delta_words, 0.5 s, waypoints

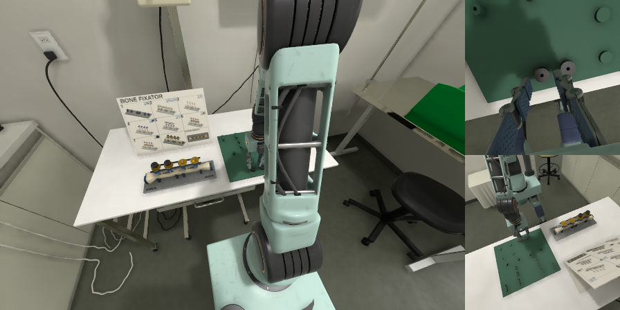R 105 593 449, 1 100 0, 97 -1 25, 38. Base. Camera 1421, 0 76 64, 100 0 0

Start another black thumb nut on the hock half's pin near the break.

R down 35
